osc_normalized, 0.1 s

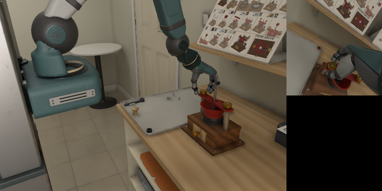R 552 -34 171, 8 13 -99, 96 -29 4, 37, tips 15 21 124, 24 73 125, 6 72 125. Base. Camera -37 -667 525, 42 81 -40, 88 -48 -4

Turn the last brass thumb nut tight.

[0.000, 0.000, 0.000, -0.141, 0.016, 0.191, 0.24, 0.000, 0.000, 0.000, 0.000, 0.000, 0.000, 0.000, 0.000, 0.000, 0.000, 0.000, 0.000]
